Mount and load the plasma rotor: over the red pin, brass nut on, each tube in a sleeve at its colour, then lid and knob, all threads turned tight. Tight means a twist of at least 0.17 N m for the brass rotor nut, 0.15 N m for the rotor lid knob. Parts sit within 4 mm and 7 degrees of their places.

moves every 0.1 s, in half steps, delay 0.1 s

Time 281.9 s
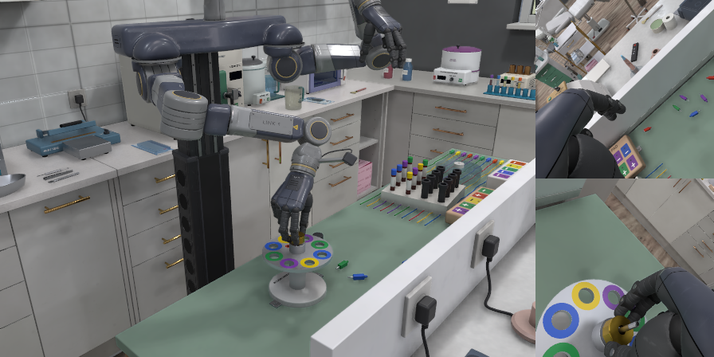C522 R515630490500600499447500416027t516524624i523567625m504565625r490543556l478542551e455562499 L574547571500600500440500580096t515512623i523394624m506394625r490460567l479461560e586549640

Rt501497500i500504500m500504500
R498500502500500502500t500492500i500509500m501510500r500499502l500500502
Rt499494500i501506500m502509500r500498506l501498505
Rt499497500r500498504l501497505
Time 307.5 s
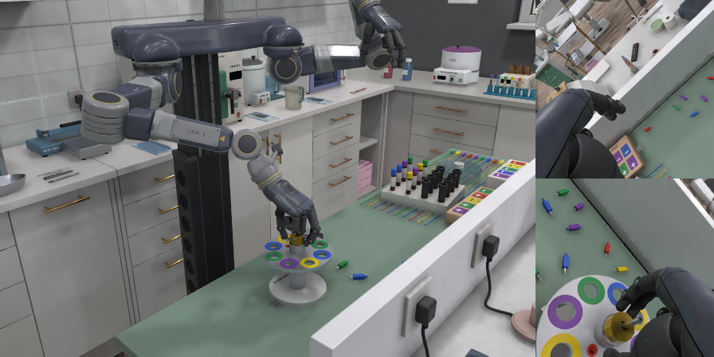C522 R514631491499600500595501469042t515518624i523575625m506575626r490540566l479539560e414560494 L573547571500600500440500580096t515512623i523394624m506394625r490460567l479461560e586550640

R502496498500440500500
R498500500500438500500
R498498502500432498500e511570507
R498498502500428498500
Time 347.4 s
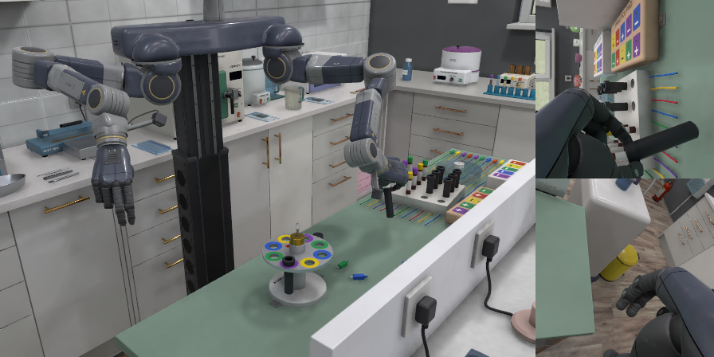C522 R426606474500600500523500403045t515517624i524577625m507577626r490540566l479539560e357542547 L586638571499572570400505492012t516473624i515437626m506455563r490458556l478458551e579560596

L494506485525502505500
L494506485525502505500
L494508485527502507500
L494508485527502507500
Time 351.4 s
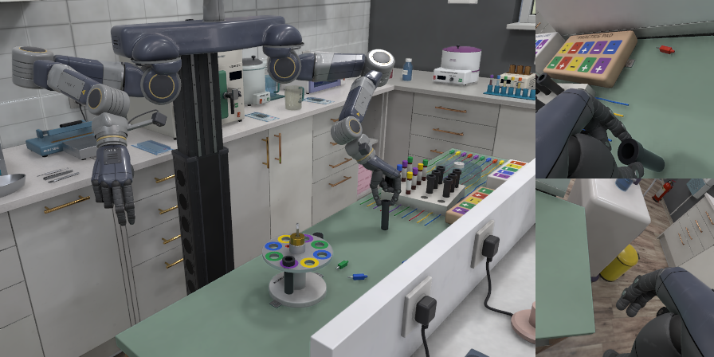C522 R426606474500600500523500403045t515517624i524577625m507577626r490540566l479539560e357542547 L584646566501598481400500496012t516473624i515436626m507456568r490458561l478460556e587563638

L498500502496500500500
hold
hold
L500494502t501492499i500508498
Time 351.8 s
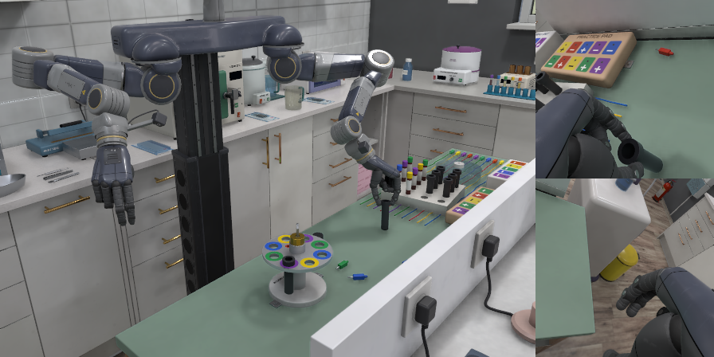C522 R426606474500600500523500403045t515517624i524577625m507577626r490540566l479539560e357542547 L584646566501598479400500496012t516473624i515436626m507456568r490458561l478460556e587563639

L500486502t502488497i502513496m500500498r500500499l501499498
L500482502504500500500t502487497i502514496m500500497r500499497
L500482500506500501500t501486497i502514496l501499498e502480486
L498484498512500501500m500500497r500499497l500500498
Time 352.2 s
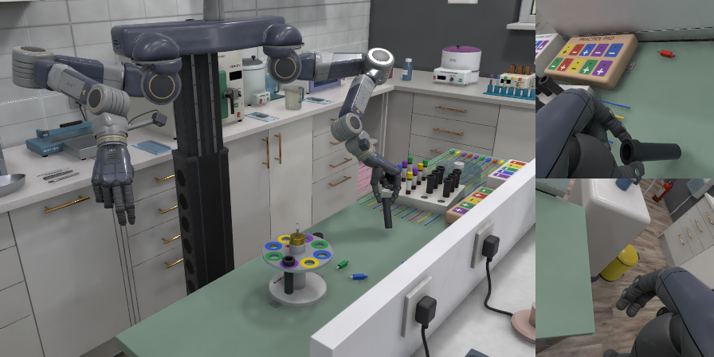C522 R426606474500600500523500403045t515517624i524577625m507577626r490540566l479539560e357542547 L584643566500598481400500496011t517473624i515437626m507456566r490458559l479459554e587560638

L498486498516500500500l500500498
L500486498518500500500m500499498r500499498
L500486498518500502500
L498490500514500502500
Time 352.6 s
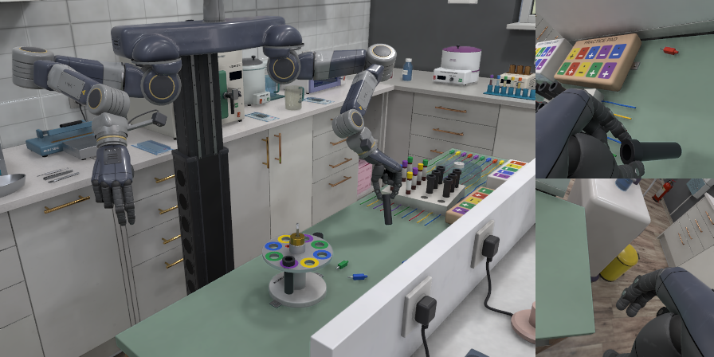C522 R426606474500600500523500403045t515517624i524577625m507577626r490540566l479539560e357542547 L584640566500600495400500496011t517472625i515437626m507455563r490457556l478459552e587557632

L498492500510500501500t500487496l500499499
L500494502506500499500
L500498502
hold
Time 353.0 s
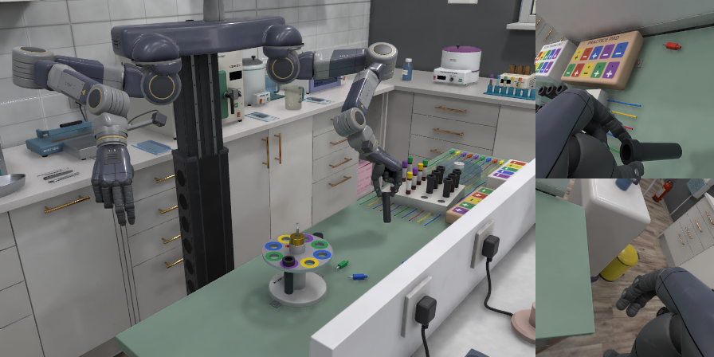C522 R426606474500600500523500403045t515517624i524577625m507577626r490540566l479539560e357542547 L584639566500600500400500496012t516472624i515437626m507455563r490457556l478458551e587556629

hold
L488474487501510496500
L474448469503522494500e496468468
L462430456505528491500e495450458
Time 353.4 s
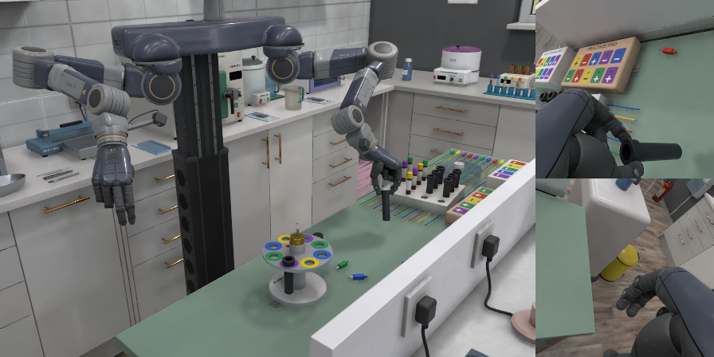C522 R426606474500600500523500403045t515517624i524577625m507577626r490540566l479539560e357542547 L581633563503600501400502504012t516472624i515437626m507455563r490457556l478458551e587552626

L456422451505532491500e491450457
L453420447507534491500e489450457
L453424445507536491500e484456454
L451436444509536491500e481462448
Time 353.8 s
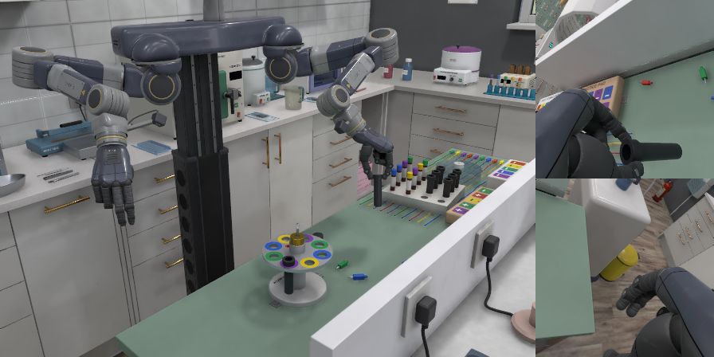C522 R426606474500600500523500403045t515517624i524577625m507577626r490540566l479539560e357542547 L571616550511599505405509530012t516472624i515437626m507455563r490457556l478458551e584541616

L448448440509534493500e477470440
L445460432509534493500e474480435
L443472428509534493500e469488431
L438484425511534493500e465496426
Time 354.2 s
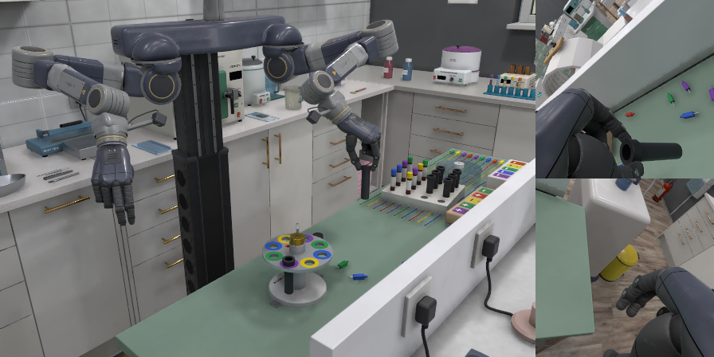C522 R426606474500600500523500403045t515517624i524577625m507577626r490540566l479539560e357542547 L559607535518598509417511555011t516472624i515437626m507455563r490457556l478458551e578536601

L434492423511534493500e458502423
L434498421511534493500e455506425
L434500419511534495500e451508429
L434500419513534494500e447512432
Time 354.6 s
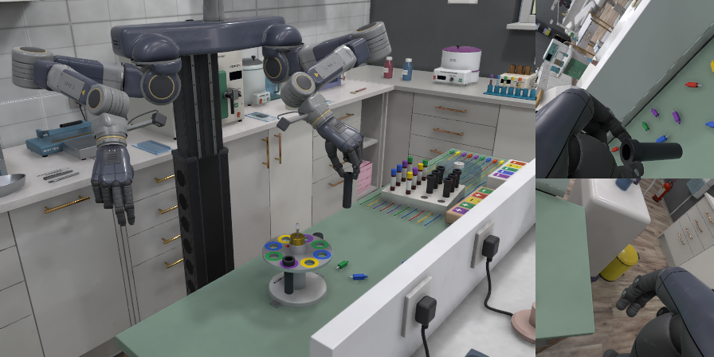C522 R426606474500600500523500403045t515517624i524577625m507577626r490540566l479539560e357542547 L545606517527596513435508575011t516472624i515437626m507455563r490457556l478458551e568537584

L436500423513534494500e444514436
L441502429511530495500e445514444
L446506436512526497500e448514454
L460520455508520497500
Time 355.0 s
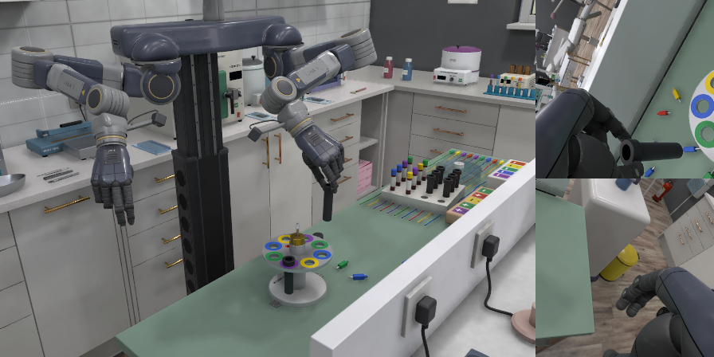C522 R426606474500600500523500403045t515517624i524577625m507577626r490540566l479539560e357542547 L531607500534593516454501589011t516472624i515437626m507455563r490457556l478458551e555540571

L479534474504512498500
L493540491502506500500t499487497i502514496m500500499
L498536500
L500520502
